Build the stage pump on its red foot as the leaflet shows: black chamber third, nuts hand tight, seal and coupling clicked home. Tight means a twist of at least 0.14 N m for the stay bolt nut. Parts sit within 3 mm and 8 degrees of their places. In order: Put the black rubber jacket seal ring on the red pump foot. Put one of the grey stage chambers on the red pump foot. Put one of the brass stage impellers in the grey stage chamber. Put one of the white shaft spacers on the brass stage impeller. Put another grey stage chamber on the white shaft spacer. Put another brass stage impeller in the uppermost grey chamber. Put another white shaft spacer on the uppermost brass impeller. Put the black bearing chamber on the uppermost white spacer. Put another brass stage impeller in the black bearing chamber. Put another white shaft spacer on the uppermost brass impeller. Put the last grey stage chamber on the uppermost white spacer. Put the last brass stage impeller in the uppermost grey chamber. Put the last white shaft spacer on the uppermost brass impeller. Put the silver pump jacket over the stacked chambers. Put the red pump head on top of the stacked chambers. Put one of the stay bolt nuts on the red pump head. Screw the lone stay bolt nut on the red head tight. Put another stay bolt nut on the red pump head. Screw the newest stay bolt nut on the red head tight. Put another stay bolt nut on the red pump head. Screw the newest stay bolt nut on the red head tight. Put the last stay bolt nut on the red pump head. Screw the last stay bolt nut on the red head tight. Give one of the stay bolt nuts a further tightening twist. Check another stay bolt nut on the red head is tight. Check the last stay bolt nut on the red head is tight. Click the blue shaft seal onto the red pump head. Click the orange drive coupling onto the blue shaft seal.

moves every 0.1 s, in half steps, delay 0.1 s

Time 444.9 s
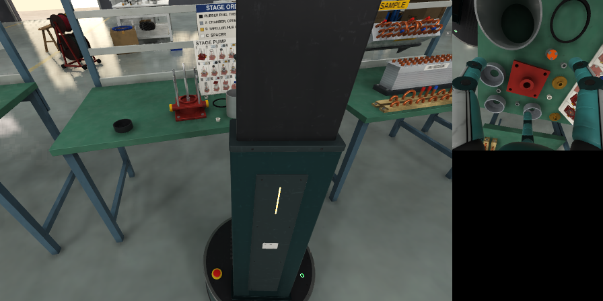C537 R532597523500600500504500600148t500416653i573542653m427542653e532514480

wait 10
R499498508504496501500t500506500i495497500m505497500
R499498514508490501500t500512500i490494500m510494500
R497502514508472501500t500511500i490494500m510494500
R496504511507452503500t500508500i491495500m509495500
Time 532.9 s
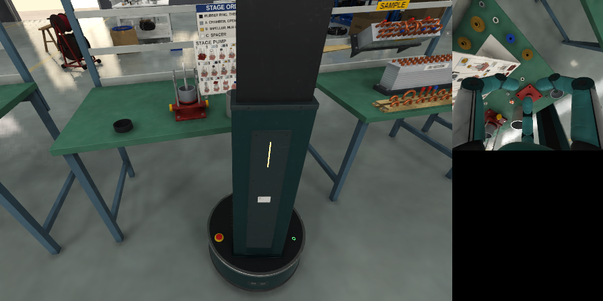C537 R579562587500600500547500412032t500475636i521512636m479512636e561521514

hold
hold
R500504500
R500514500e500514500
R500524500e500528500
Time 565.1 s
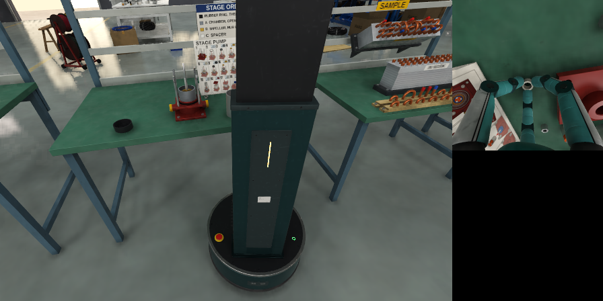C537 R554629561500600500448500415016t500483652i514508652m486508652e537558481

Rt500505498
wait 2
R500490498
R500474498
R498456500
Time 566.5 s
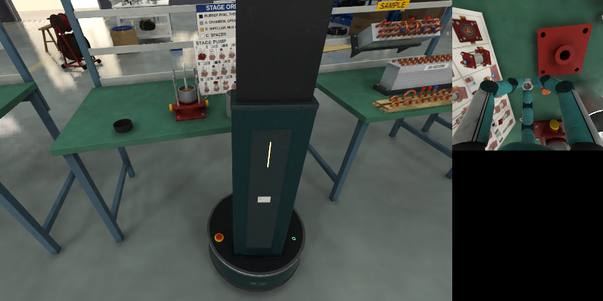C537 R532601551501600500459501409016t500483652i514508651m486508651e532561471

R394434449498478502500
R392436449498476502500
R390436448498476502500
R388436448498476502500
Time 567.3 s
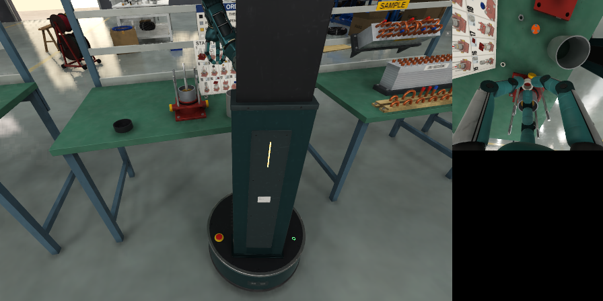C537 R487574530500600500492500400016t500483652i514508651m486508651e517559473

R386450446500476502500
R390466446500476500500
R399484452500478500500
R427502466500482500500
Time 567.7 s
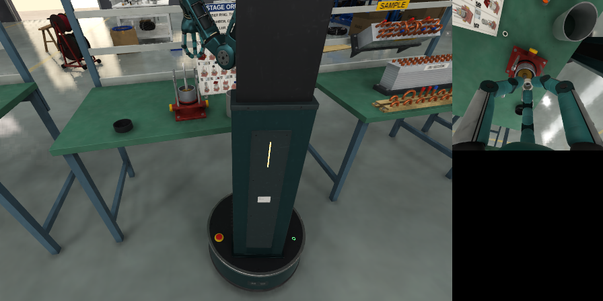C537 R463564519500600501509501400016t500483652i514508651m486508651e502554475

R457514480500490502500
R483512493500496502500
Ri494496497m506496497
R500500500
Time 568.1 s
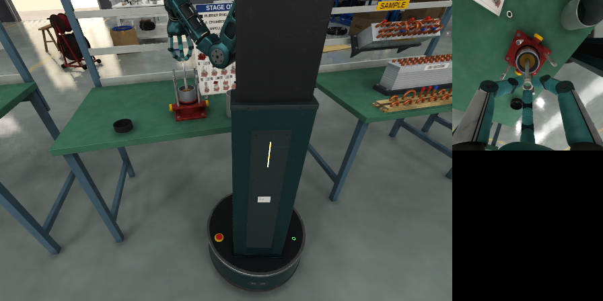C537 R452566514501600501518501402016t500483652i514508651m486508651e498553473

hold
hold
R498510500
R500518502
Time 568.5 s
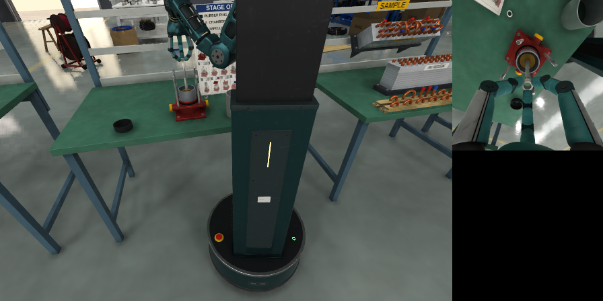C537 R452566514500600501518501402016t500483652i514508651m486508651e498553473

R500524502
R500530500
R500548500t500506497i494495497m506495497
R500564500i494495497m506495497
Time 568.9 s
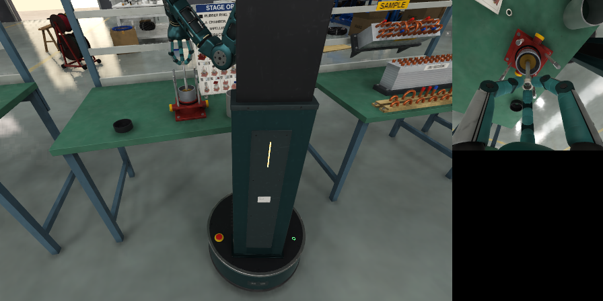C537 R452571514500600501518501402016t500483652i514508651m486508651e500554472

R502566500i494495497m506495497
R502558500t500505498i494495497m506495497
R500546500i494495497m506495497
R500538500i494495497m506495497
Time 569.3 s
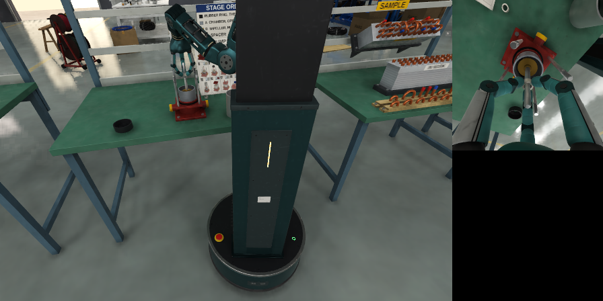C537 R452584514500600501518501402016t500484651i514508652m486508652e506557469

R500536500i494495497m506495497
R500534500i494495497m506495497
R500522498i494495497m506495497
Ri494495497m506495497
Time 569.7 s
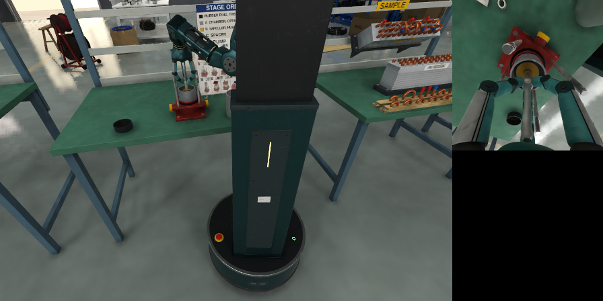C537 R452592514500600501518501402017t500484652i514508652m486508652e509558467

Ri494495497m506495497
Ri494495497m506495497
R500500500498500500500i494495497m506495497
R500498502490500498500i494495497m506495497
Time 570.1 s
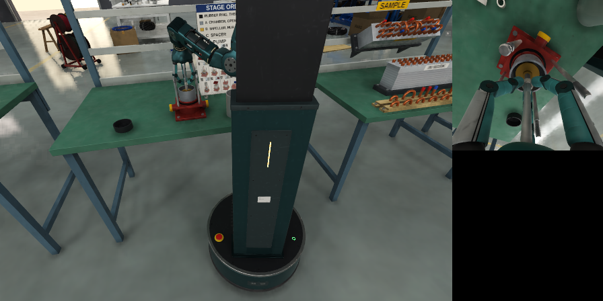C537 R452593514500600501518501402016t500483652i514508652m486508652e509558467

R499496504480500496500i494495497m506495497
R499496506471500494500i494495497m506495497
R499498506463500493500i494495497m506495497
R499498506461500493500i494495497m506495497
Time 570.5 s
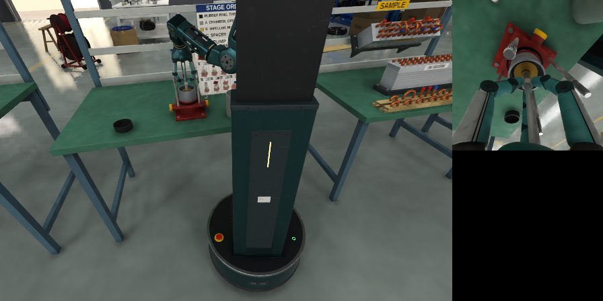C537 R452592514502599488518488402016t500483652i514508652m486508652e506556471

R499496506461500493500i494495497m506495497
R499496506463500493500i494494497m506495497
R499498506465500493500i494494497m506495497
R499508504472500495500i496496497m502497498
